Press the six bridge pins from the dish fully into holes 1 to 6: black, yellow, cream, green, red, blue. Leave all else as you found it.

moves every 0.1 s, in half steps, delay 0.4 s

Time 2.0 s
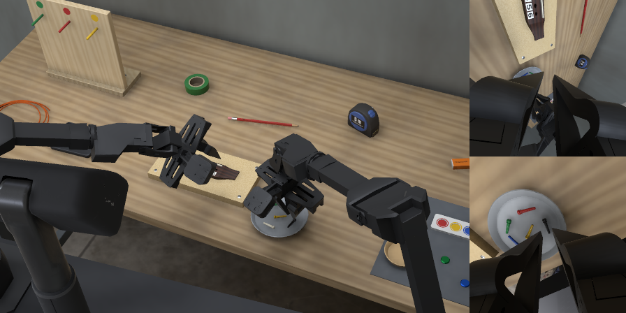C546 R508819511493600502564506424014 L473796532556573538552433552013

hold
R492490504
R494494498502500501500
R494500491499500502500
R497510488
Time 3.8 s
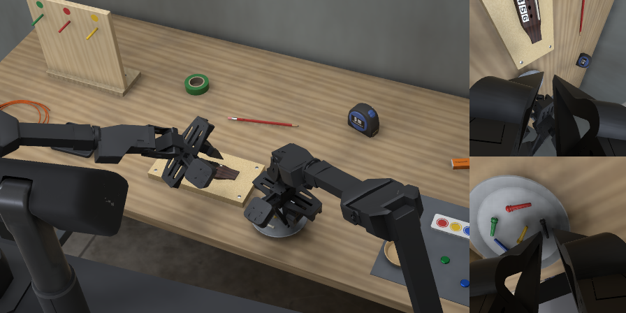C546 R507826510494600499569504428014 L475799533557572539556431546013

hold
R496464505506500505500 L506482505501500496500
R495438511508506506500 L511474505500500493500
R489436519502534514500 L513476507
R481440533496568522500 L516478509
R473440547488602531500 L515484511
R470444555480622535500 L515490511
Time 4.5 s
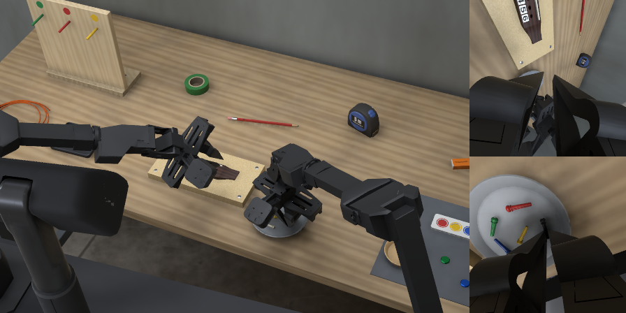C546 R507826510494600499569503428003 L474799533557572539556431546013

R469454559469632537500 L513492512
R471466558460634538500 L513494512
R472470559453632538500 L513494512
R472472559447630536500 L513494512
R471472560441626537500 L513494512
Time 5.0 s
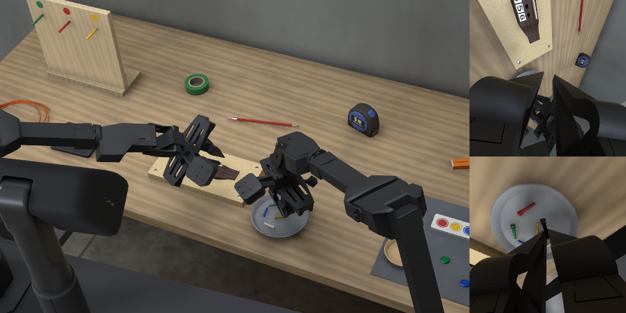C546 R504820514481598498530503405003 L475798534558572538555431547013

R470474562434624536500 L513494512
R468472561429620537500 L513494512
R468472558424616536500 L513492512
R467472555419612537500 L513492512
R466472554413606538500 L512494511
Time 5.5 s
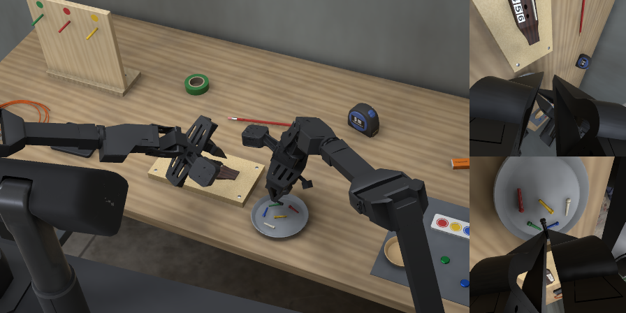C546 R499816524456590495446470421003 L476801536558572538555431547013

R463470557407602539500 L513494509
R462468559405596540500 L515494511501500496500
R462466559409584540500 L515494511
R460464555419568537500 L516492512
R459462547442548532500 L514492508
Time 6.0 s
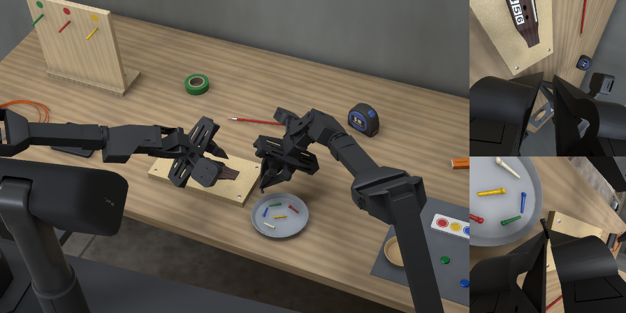C546 R493814533433574496426433506003 L477803537558572538555431547013

R456460537465528524500
R464464526485514517500
hold
hold
R490478503
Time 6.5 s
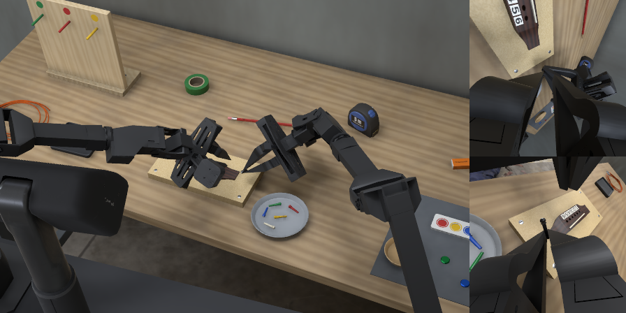C546 R486811543416554499465447578003 L478805538557572538555431547013

hold
hold
L518486506
L524490508502500494500
L528496513
L524500518500500493500
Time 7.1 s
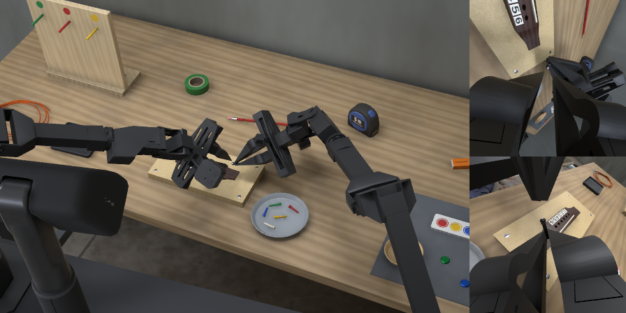C546 R482809546413549501473452583003 L478805538558572538555431547013

L521500518
L517498517
hold
hold
hold
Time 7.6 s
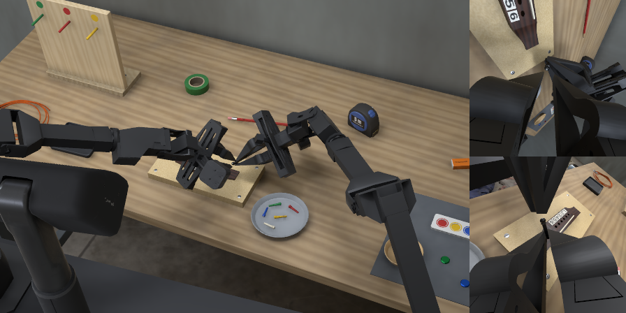C546 R482809546413549501473452583003 L481807539558572538555431547013

L510482507
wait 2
L504466501503500492500
L502454497503500490500
L501450496504500488500
R493478503503500502500
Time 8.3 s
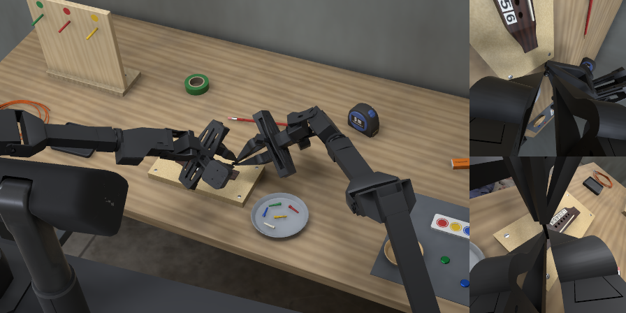C546 R482809546413549501473452583003 L482809541558572538555431547014

hold
hold
hold
R496480502
hold
L504448498503502490486
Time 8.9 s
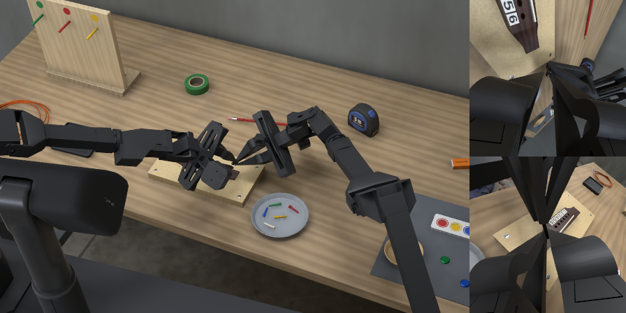C546 R482809546413549501474452584003 L481809541558572538554431548013

hold
hold
hold
hold
hold
R496480502503500502511
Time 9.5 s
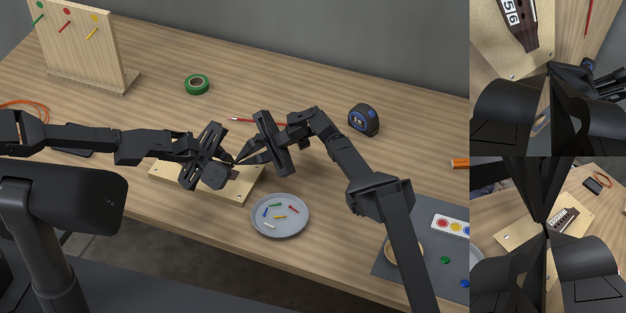C546 R482809546413549501474452584003 L481809540558572538555431547006

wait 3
R502464501506500502500 L499446502501498491500
R513436502508500503500 L489444502496492492500
R533424489502504494500 L472438512485480497500
R558424468489514477500 L457432526468464499500
R573432444477524454500 L445444539451452506500
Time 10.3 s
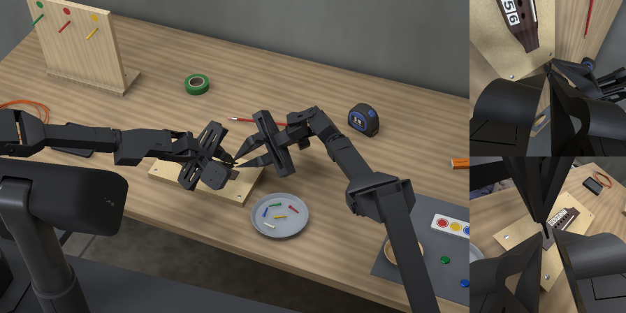C546 R482809546413549501474452584014 L481809540558572538555431547006

R575450424469536430500 L443464545437444511500
R570474410469544413500 L441482544429444513500
R560492400476550404500 L441494544423448514500
R552504404488550405500 L443508545425454512500
R547512415499544410500 L448512548431460510500
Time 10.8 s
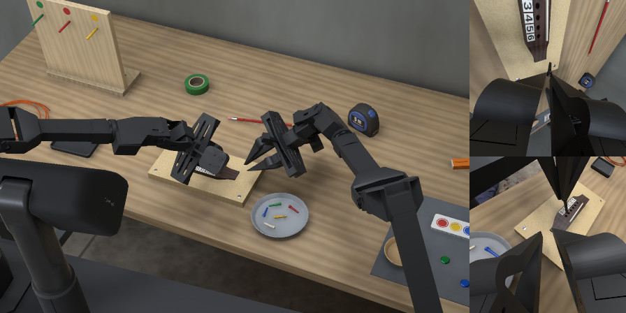C546 R488808542419559500473464589014 L475809542549580535550442564006

R538524431504532426500 L456512544448470504500
R529540450502520447500 L469514537466480503500
R520536465499510467500 L481510526484488501500
R511518481500504483500 L493502517493494500500
hold
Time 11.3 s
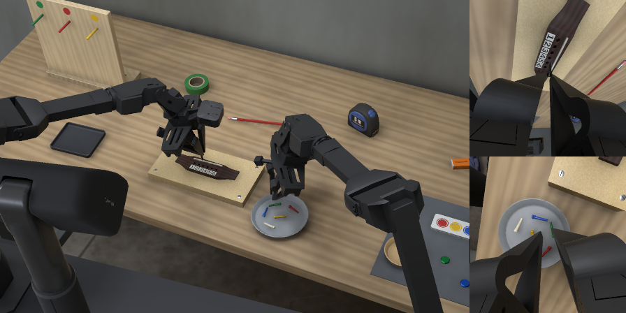C546 R502817523475597500498500600014 L462810551530595502524490597006

hold
hold
hold
L506494502502504497500
L507502500502506497500
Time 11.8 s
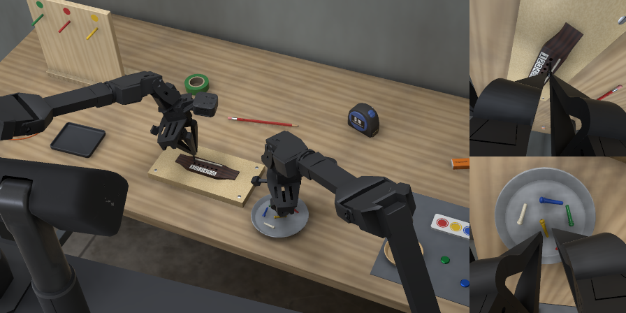C546 R505823517494600500505500600014 L458814555528596493517502599006

L507508500501506498500
L506510499
L504514498497502500500
L502516497497500500500
L502514497
L501508498
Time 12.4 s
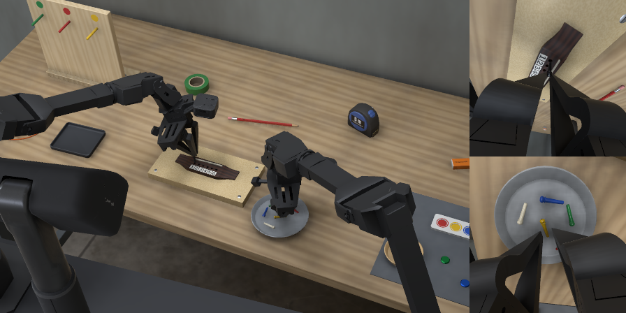C546 R505824517494600500505500600014 L458815555528596493519502598006

hold
hold
hold
L501494498
L501488498498498499500
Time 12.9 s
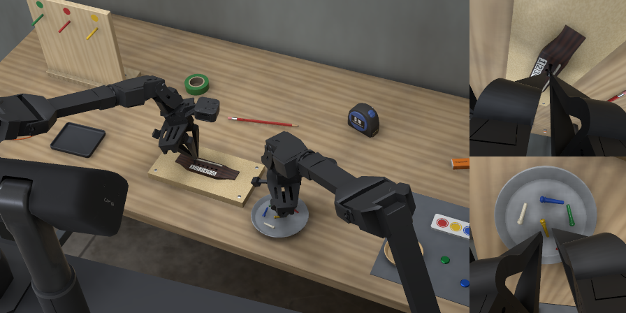C546 R505824517494600500505500600014 L458817555527596492520503598005

L501494498
L502500497497498500500
L502502497
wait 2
R500498500500498500500 L501504496501496498500
R502502501500494503500 L501508496504496495500
R502504501 L497518493
L495520494501498498500
L491528491
L490538490496502505500
R500498503 L489540487495502506500
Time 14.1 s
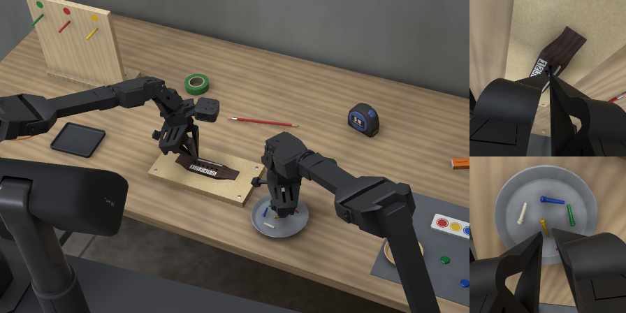C546 R505824517494600500504501600014 L458819555528596492518503598005

L488542486496502509500
L488544486
L489540487
L496514492498500503500
L504490498501500498500
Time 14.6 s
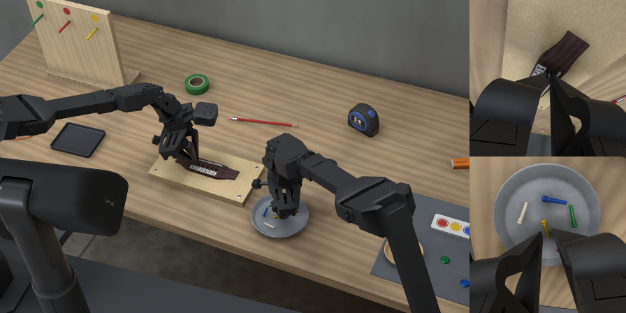C546 R505825517494600499502501600014 L458821555530595494517501599006

L504484501
hold
hold
R500496503500500500486 L504484501502500497510
L504484501502500497508
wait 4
R498460506505500504500 L506454505505500494500
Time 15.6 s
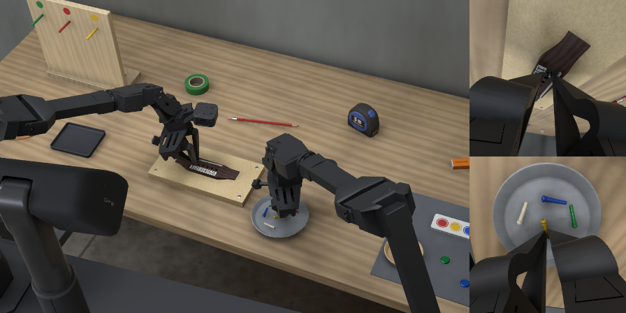C546 R505825517494600499502501600003 L458821555530595494517501599014

R496432512509498509500 L508428506510500490500
R483428530506488529500 L518416496521506488500
R467430555506478554500 L531406485538516485500
R450430582510466579500 L549404464557530482500
R439436601515460595500 L562410449575544482500
R431450608525458602500 L573412440584554477500
R429452609535460605500 L580414434586560473500
R430452603543466598500 L579420436577560472500
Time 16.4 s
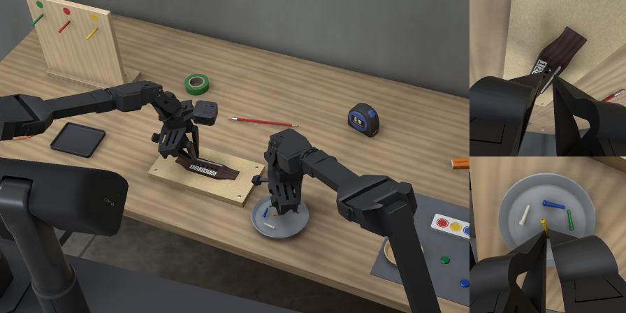C546 R504823517489599497498503600003 L458819555530595496518498598014

R434452591543474583500 L576428439566556474500
R442452569537482561500 L565454451548546481500
R448454548529488541500 L553480464532534486500
R463460527 L535490479519522491500
R475468514
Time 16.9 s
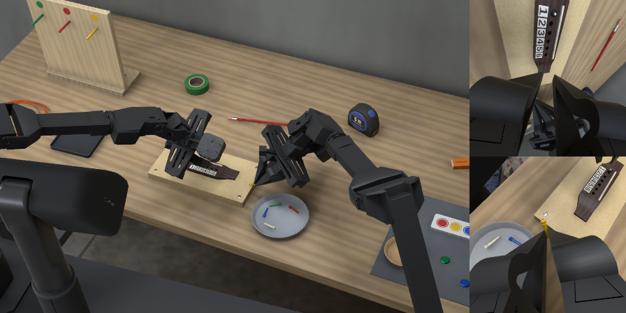C546 R491814536430571496471476593003 L470810544544585530546450574014

hold
hold
hold
hold
L500504503
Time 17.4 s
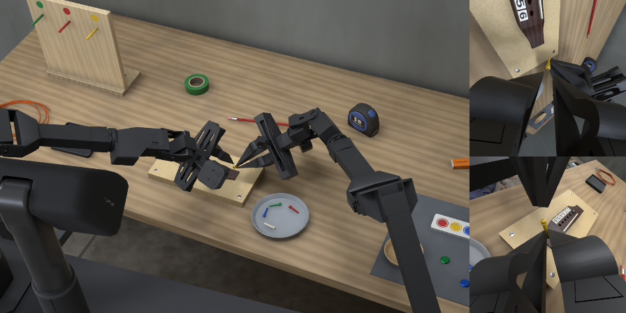C546 R483810545414550500473453584003 L479808538557574536555433550014

L500512510501500498500
L504510515501500496500
L509504519
L511496515
L510492510501500496500
hold
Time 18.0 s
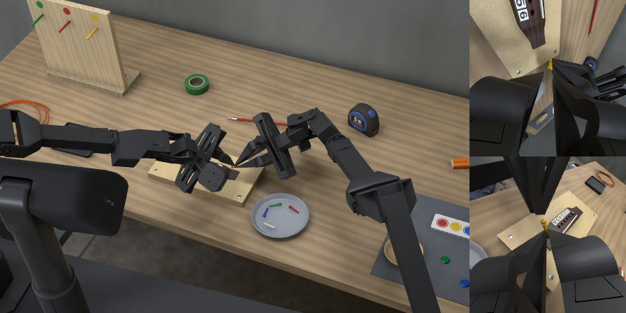C546 R482810545413550500473453584003 L480809538557574536555433549014

hold
L511482505
L512482504502500497500
hold
hold
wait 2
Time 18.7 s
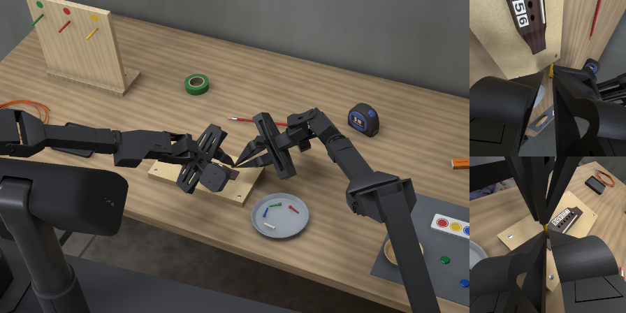C546 R482810545413550500473453584003 L480811539557574536555433549014

L509482501501500496486
hold
hold
hold
hold
hold
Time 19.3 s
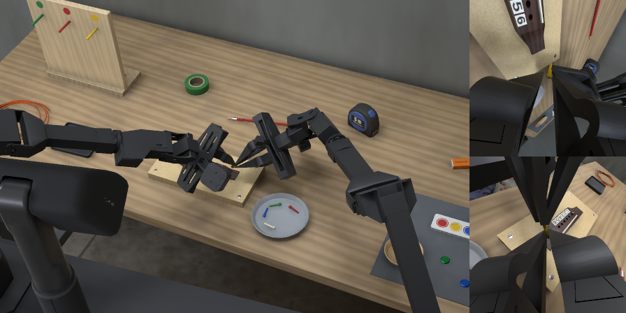C546 R482810545413550500473453584003 L480811540557574536555433549014

R496478502505500504511
hold
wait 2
R502464501505500504500 L503474502501498496500
R512438501508500503500 L493456503500496493500
R527424487518494496500 L484442508493488493500
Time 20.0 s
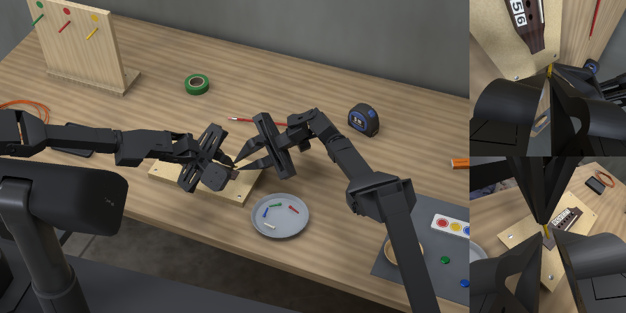C546 R482810545413550500473452584014 L480811540557574536555433550005

R542422466537480483500 L475430517482476494500
R547422445561460467500 L467436525470466498500
R543434434579440456500 L465458531460460503500
R533452430586424449500 L467472533456460506500
R522466429587412445500 L467476533454460506500
R518474431583404444500 L468482531451462506500
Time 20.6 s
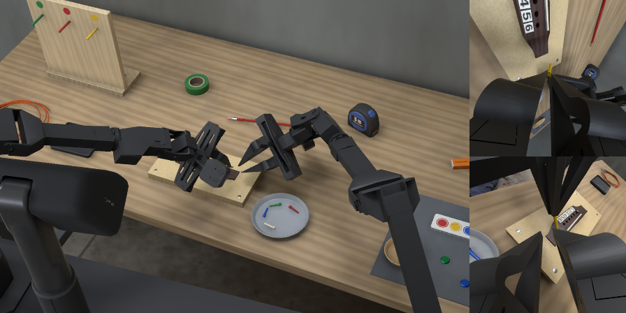C546 R486809542416555499465449579014 L477811541553577535553438557005

R512478432578398443500 L468488531448464507500
R512480432572394446500 L465490534448468504500
R509482433564390445500 L465492539446468503500
R509486437555392448500 L463496540449472502500
R506490440544400453500 L465504539456474503500
